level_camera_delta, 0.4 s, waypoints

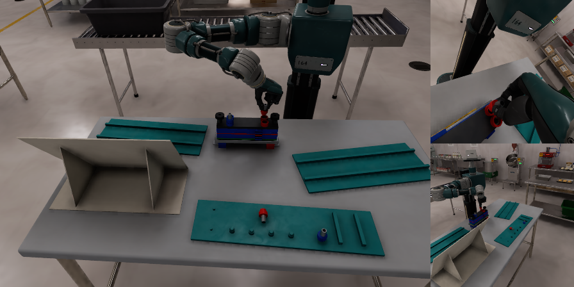R 155 590 864, -1 100 2, 89 0 46, 0, tips 21 37 124, 16 59 125, 7 45 63, -10 43 56, -22 42 51. Base. Camera 751, -2 66 75, 100 4 0

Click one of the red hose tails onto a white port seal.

R500507496496499492501t499524490i505476489m500500500r500500500l500500500
